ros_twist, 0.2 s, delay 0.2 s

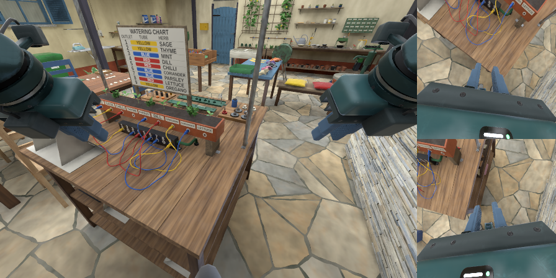R 370 -222 413, 49 0 -87, 0 -100 0, 25. L 371 218 409, 50 0 -86, -1 -100 0, 25. Base. Head 0 35. Camera 117 0 579, 82 0 -58, 0 -100 0

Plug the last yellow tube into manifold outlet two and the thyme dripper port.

right_twist: {linear: {x: 0.000, y: 0.000, z: 0.000}, angular: {x: 0.00, y: 0.00, z: 0.00}}
right_gripper: {position: 0.025}
left_twist: {linear: {x: 0.000, y: 0.000, z: 0.000}, angular: {x: 0.00, y: 0.00, z: 0.00}}
left_gripper: {position: 0.025}
cmd_vel: {linear: {x: -0.023, y: -0.100}, angular: {z: 0.05}}
head: {pan: 0.00, tilt: 0.00}
